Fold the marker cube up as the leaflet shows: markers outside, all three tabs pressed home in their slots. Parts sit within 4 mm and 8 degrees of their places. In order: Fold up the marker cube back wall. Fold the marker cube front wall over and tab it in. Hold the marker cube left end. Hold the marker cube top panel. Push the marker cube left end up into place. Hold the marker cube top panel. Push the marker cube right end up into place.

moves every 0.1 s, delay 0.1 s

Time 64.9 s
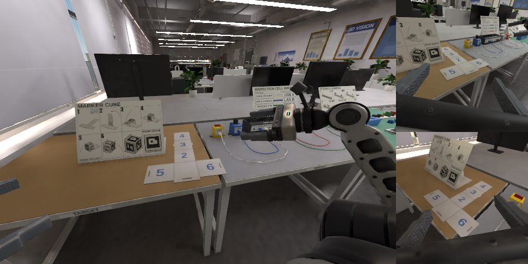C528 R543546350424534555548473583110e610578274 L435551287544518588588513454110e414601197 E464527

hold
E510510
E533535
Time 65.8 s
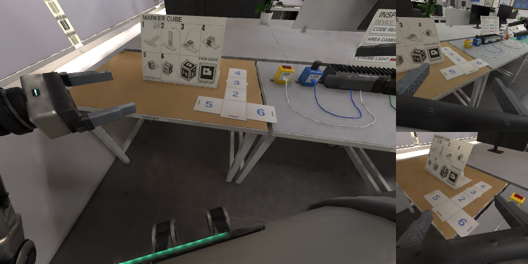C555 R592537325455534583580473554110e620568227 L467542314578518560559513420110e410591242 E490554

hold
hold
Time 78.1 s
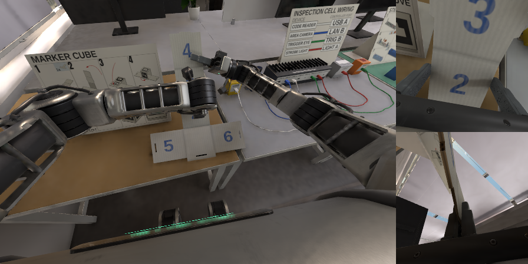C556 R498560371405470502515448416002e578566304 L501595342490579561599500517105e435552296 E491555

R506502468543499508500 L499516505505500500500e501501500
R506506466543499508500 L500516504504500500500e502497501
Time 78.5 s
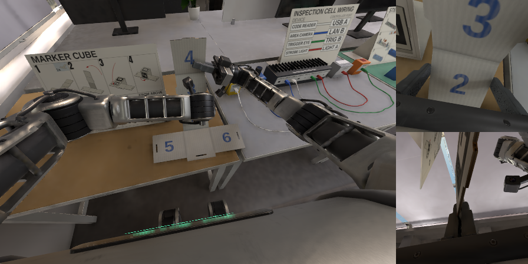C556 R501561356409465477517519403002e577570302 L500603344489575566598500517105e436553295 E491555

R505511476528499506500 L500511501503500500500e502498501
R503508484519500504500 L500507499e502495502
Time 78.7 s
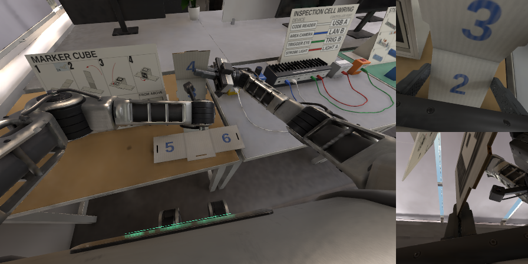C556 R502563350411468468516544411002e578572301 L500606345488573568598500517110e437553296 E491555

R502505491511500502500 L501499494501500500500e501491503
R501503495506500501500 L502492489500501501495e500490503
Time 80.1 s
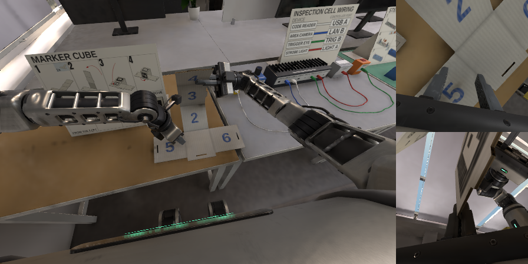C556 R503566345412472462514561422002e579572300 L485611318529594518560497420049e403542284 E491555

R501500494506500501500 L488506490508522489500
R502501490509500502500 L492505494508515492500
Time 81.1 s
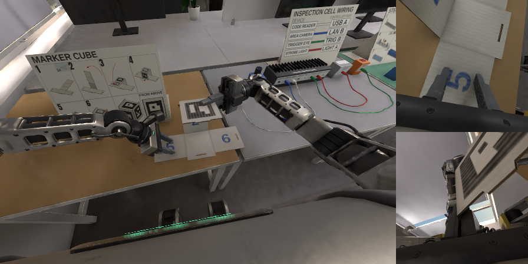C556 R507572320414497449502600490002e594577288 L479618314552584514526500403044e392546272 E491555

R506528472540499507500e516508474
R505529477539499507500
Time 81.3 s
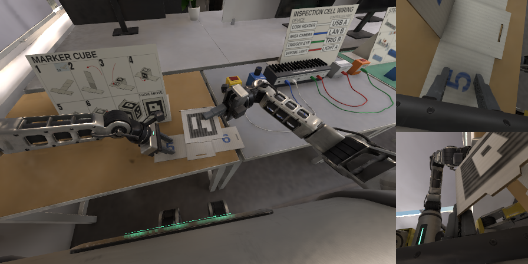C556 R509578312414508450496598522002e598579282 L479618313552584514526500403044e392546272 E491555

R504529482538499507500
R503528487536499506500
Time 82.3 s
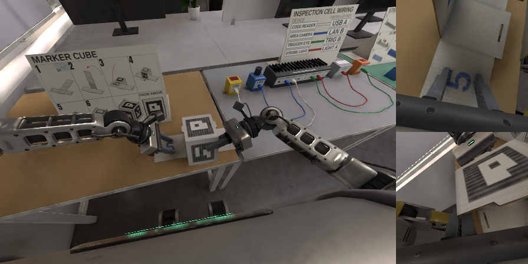C556 R510599301410534472483532593002e607582262 L479618314552584514526500403044e392546272 E491555

hold
R500501504506499501500
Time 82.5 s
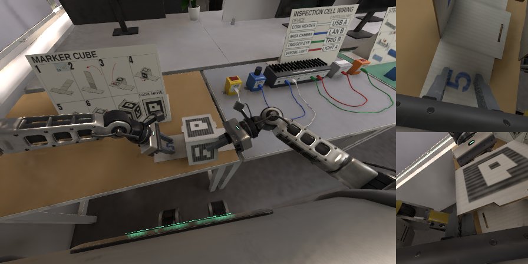C556 R510599302410534473484532593002e607582262 L479618314552584514526500403044e392546272 E491555

R499501508513499502500
R499502508515500502500
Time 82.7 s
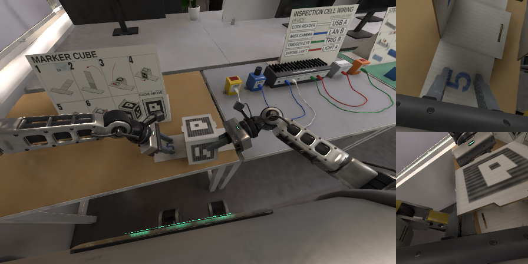C556 R510600303410534475483525595002e607582262 L479618314552584514526500403044e392546272 E491555

R499503506516500503500
R500503504513500502500
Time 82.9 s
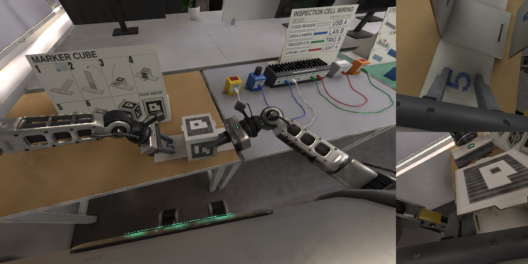C556 R510600304409535478483517597002e607583261 L479618314552584514526500403044e392546272 E491555

R500503503509500501500
R500504502505500501500
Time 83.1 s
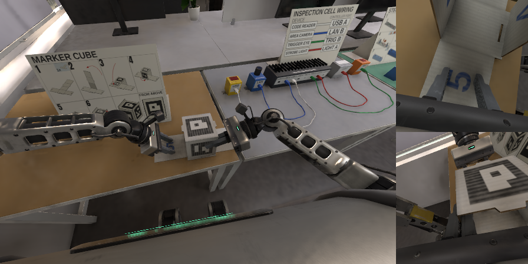C556 R510600305408536482483506598002e607583260 L479618314552584514526500403044e392546272 E491555

R500503502503500501500
R500502502503500500500
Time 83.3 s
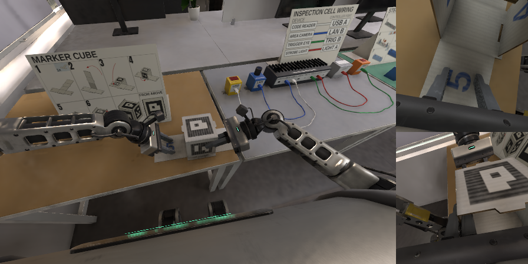C556 R510601305408536483483502598002e607583259 L479618314552584514526500403044e392546272 E491555

R500501503
R500501503502500500500
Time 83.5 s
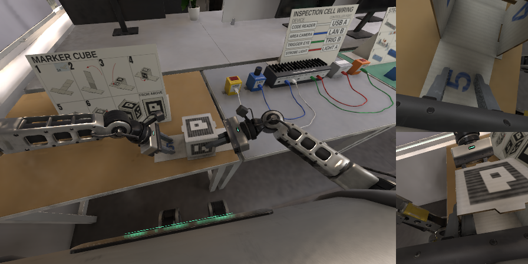C556 R510601305408536484482500598002e607584259 L479618314552584514526500403044e392546272 E491555

R500501503
R500500503502500500500
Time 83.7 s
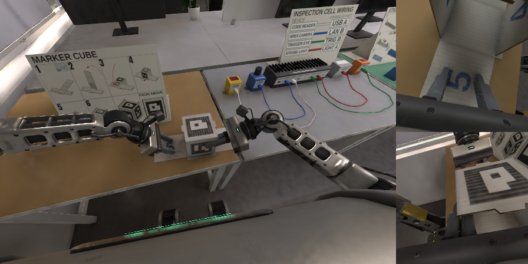C556 R510601306408536484482499598002e607584259 L479618314552584514526500403044e392546272 E491555

hold
R499501503
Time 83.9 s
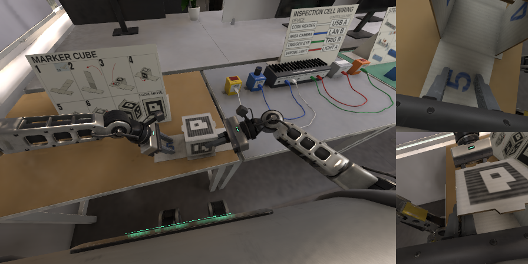C556 R510601306408536484482499598002e606584259 L479618314552584514526500403044e392546272 E491555

R500502502501500500500
R500503501
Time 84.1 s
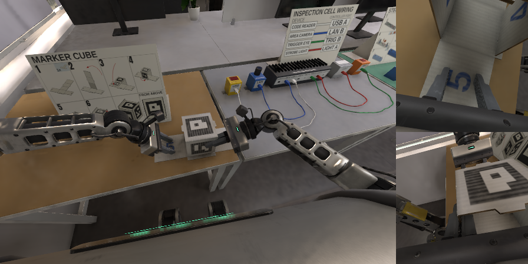C556 R510601306408536484482498598002e606584260 L479618314552584515526500404044e392546272 E491555

R500504499500500500500
R500503499
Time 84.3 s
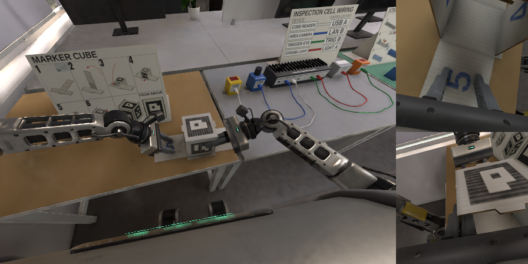C556 R510602306408536484482498598002e606584259 L479618314552584515526500404044e392546272 E491555

R500501500499500499500
R500500500
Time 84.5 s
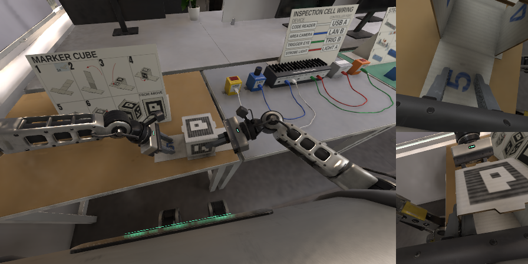C556 R510602306408536484482498598002e606584259 L479618314552584515526500404044e392546272 E491555

hold
R500500500499500500500
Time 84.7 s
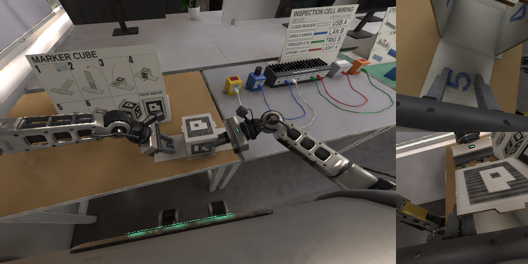C556 R510602306408536484482498598002e607584259 L479618314552584514526500404044e392546272 E491555

hold
R500500500499500500520
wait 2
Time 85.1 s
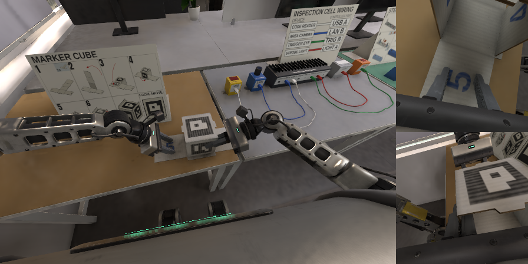C556 R510602306408536484482499598021e607584259 L479618314552584514526500404044e392546272 E491555

hold
R501501501
R508501502
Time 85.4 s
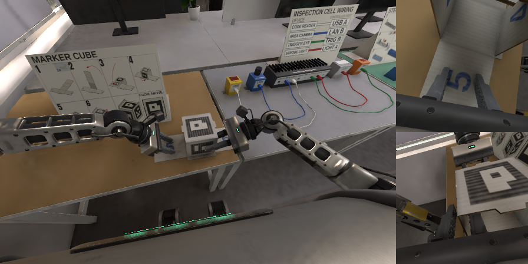C556 R510602306408536484482499598022e607584259 L479618314552584514526500404044e392546272 E491555

R517500504
R523500505
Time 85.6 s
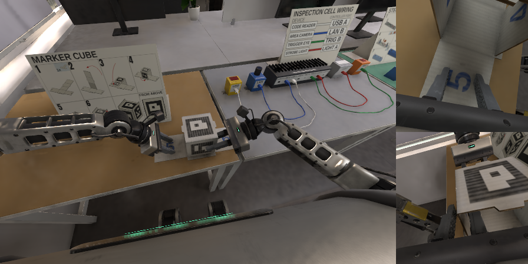C556 R512602306408536484482499598022e608582258 L479618314552584514526500404044e392546272 E491555

R526500505500500499503
R523497506501500496500
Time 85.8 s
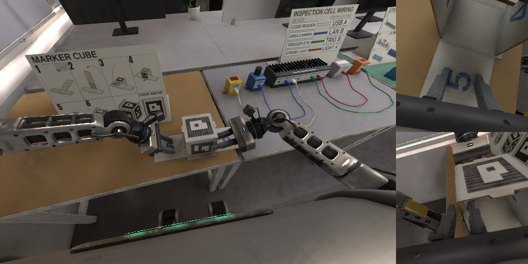C556 R518602307408536484482499598023e611580257 L479618314552584514526500404044e392546272 E491555

R518493508501500492505 L500507499
R512484512502500487500 L500502499
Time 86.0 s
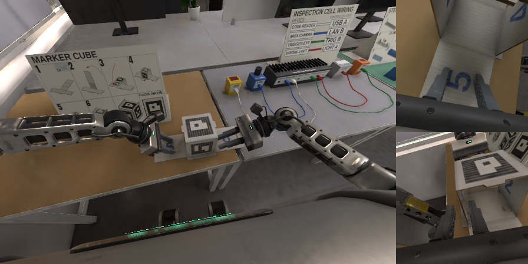C556 R523601308410540484482499598030e614576258 L479618314552584514526500404044e392546272 E491555

R507476516503499482506 L499497499
R497471518503499479500 L496492498500501499500
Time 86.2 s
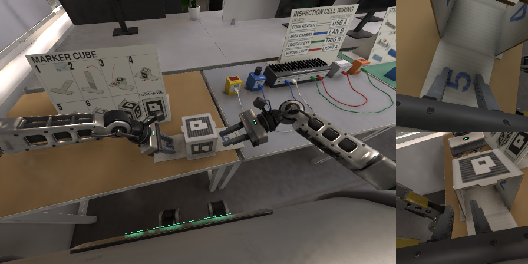C556 R525597311415550485482500598036e616572264 L478618313552584514526500403044e392546271 E491555

R487470519504500478505 L492488498501501496497
R477478516504500479500 L485487497501502493500
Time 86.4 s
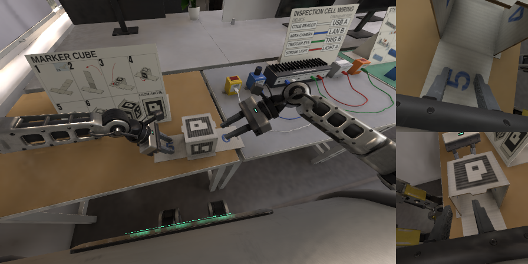C556 R524590315425564486481500598041e612569275 L477616313553584514525500403044e389545269 E491555

R473488512504500481503 L479488496502503491500
R478498507503501485500 L473491494503503490500
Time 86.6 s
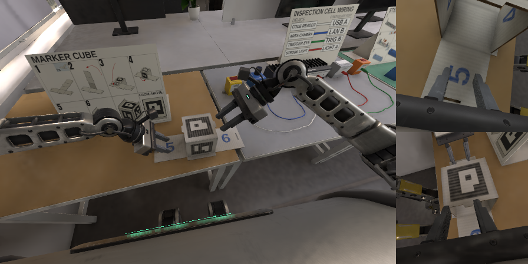C556 R520586318433573487481500598041e609569280 L475614312557581514524499403041e387544266 E491555

R485505503502501490500 L470494492503503489496
R491511500501500495500 L471499493502503489500
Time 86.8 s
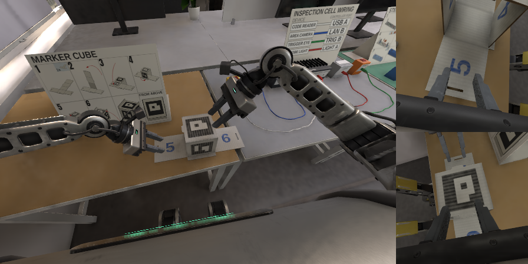C556 R515586320443581489482500598044e602568288 L469612311563576514522500402041e383544259 E491555

R495513499 L474504494502503490500
R498512500 L483508496502503493500
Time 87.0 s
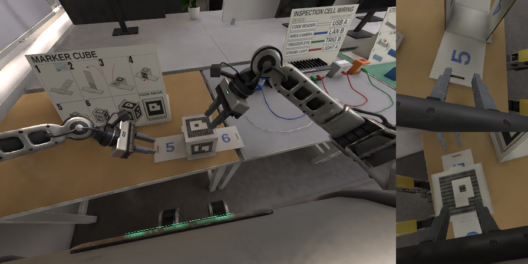C556 R512589320447584490482500598044e599569290 L461611309571569514520499402037e379546249 E491555

R500510500 L491509498501502495500
R504506501500500504500 L497506499501501497500
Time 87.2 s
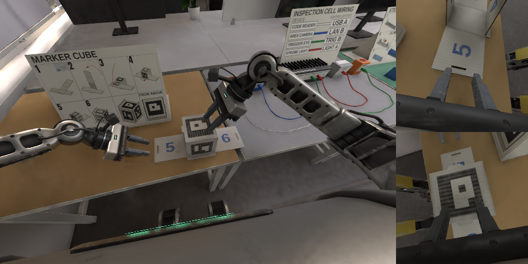C556 R512590320446584490482500598044e599570290 L458613308574566514518500402037e379546248 E491555

R508503502499500508500 L500504500
R511503502498500509500 L501507501
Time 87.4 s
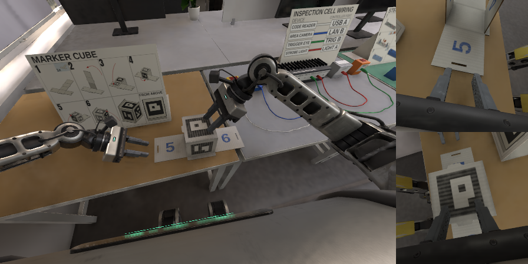C556 R512591320444582490482499598044e601570289 L457614308576564513517500402037e379548247 E491555

R510504502498500507500 L503511501
R506504501499500504500 L509509502
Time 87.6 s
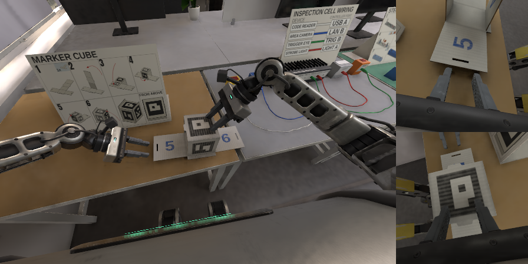C556 R515590320437576488481499598044e605570284 L457616308576564514517500402037e380549248 E491555

L515503503
L513498502
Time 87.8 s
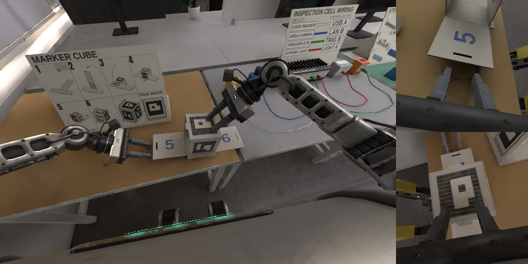C556 R516590321435575488481499598044e605570283 L459618309576564513517500402037e380550249 E491555

R500505500500500497500 L507495501
R496505500501501494500 L505492501
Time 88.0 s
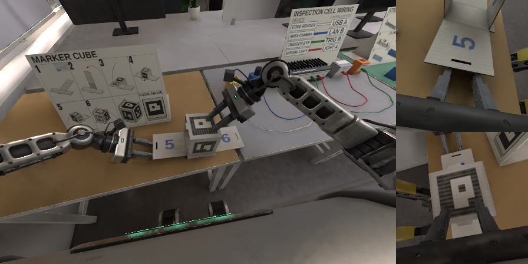C556 R516590321434574488481499598044e605570283 L462617309576564513517500402037e381550250 E491555

R493506499501501491500 L507490502
R492506499501500491500 L511486502e500491507
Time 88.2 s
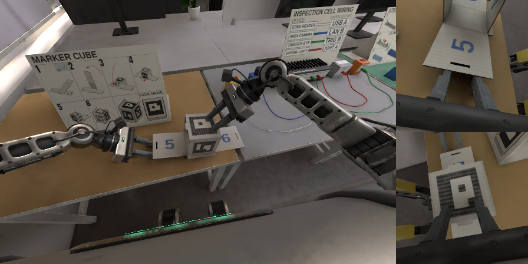C556 R514590320438578489482499598044e603570286 L463615309576564514518500402037e381549251 E491555

R494506499501500492500 L514482503
R496506499501500494500 L518477504500500501500
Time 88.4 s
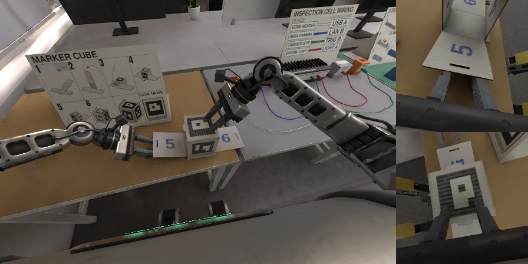C556 R513591320443582490482500598044e600570289 L466611310576564514517500402037e381547253 E491555

L521475505499500502500
L524476505499500504500
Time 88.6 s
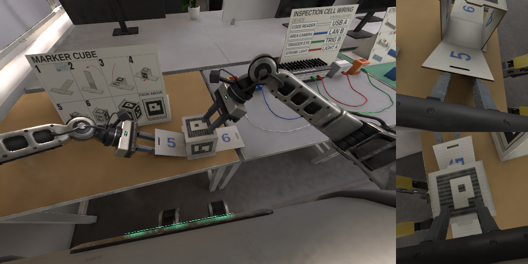C556 R512591320446584490482500598044e600570290 L470606311575565514518500402037e382544256 E491555

L525480505499500505500
L524485505499500505500
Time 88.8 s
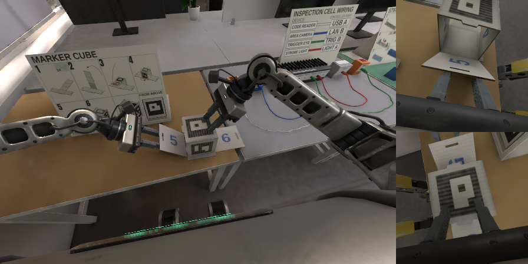C556 R512591320446584490482500598044e599570290 L475601312573567513517500402037e384541261 E491555

L523489505499500505500
L520493504499500504500
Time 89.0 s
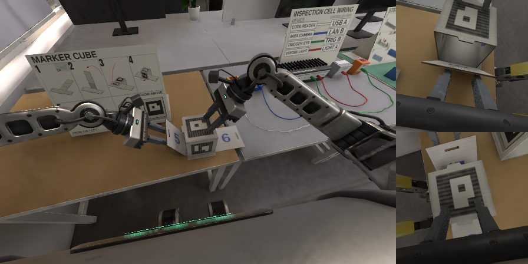C556 R512591320446584490482500598044e599570290 L479598312571570513518500402037e385540264 E491555

L516496503499500502500
L512498503500500502500
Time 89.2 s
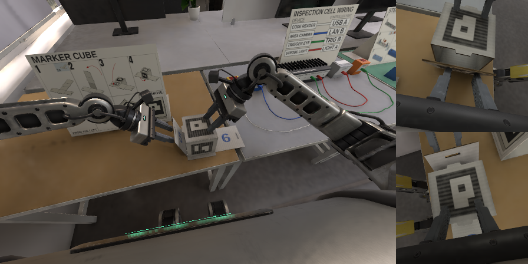C556 R512591320446584490482500598044e599570290 L484597313568572512517500402037e388538269 E491555

L509499503500500502500
L507500502
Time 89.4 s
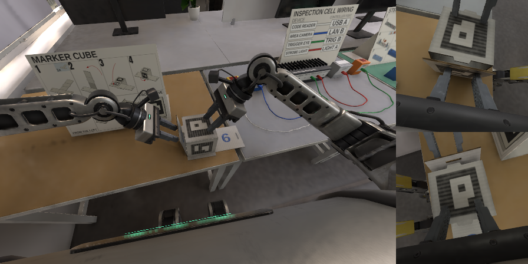C556 R512591320446584490482500598044e599570290 L487596314567574512517500402037e391538273 E491555

L505500501
L504500501
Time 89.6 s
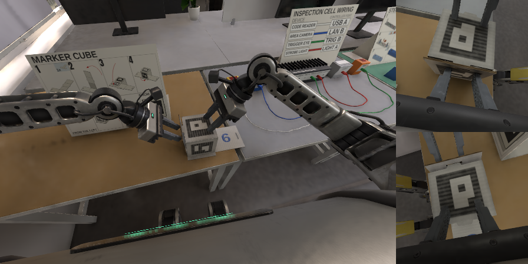C556 R512591320446584490482500598044e599570290 L489596314566574512518500402037e391538274 E491555

L503500501
hold
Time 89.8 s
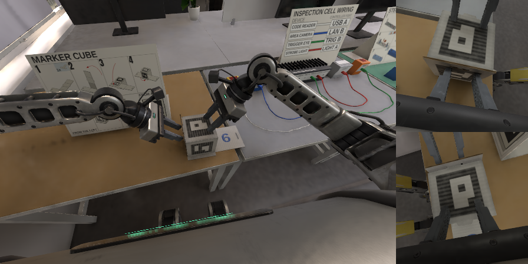C556 R512591320446584490482500598044e600570290 L489596314566574512518500402037e392538274 E491555

hold
hold
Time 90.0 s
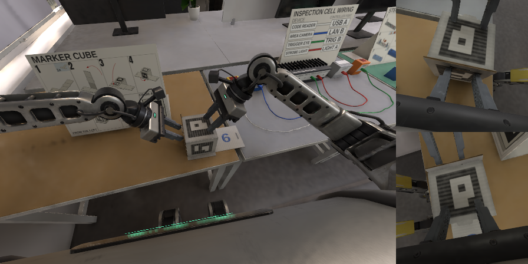C556 R512591320446584490482500598044e600570290 L490596314566574512518500402037e392538274 E491555

R500500500 L495498499
R500495500 L490494498
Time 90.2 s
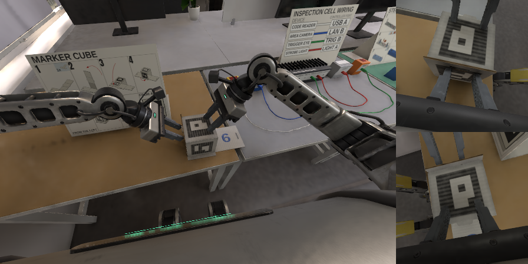C556 R512591320446584490482500598044e600570290 L489596314566574512517500402037e392538274 E491555

R502487500500500501500 L491490499499500502500
R508481501500500503497 L495487500499500503503
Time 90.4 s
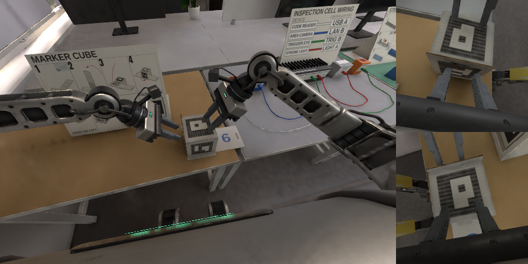C556 R512589320446584490482500598044e599569290 L487594314566574512518500402037e390537272 E491555

R522482504499500504500 L501482501499500505500e503482506
R534486505499500505500e524492483 L507479502499500506503
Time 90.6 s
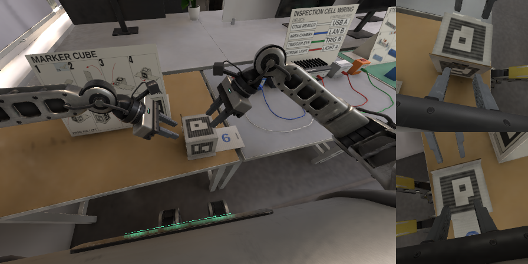C556 R517584321443582490482500598041e603566289 L487589314563577511518500402040e391532273 E491555

R544497506499500506500 L516485505499500507500
R548509507498500507500 L522495508499500507500
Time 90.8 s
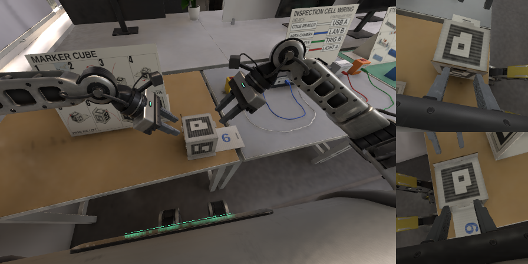C556 R526583322440579489482500598041e610565283 L490586315559580511518500402043e394529277 E491555

R547519508498500507500 L521500507499500505500
R544527508499499507497 L515504505499500503500
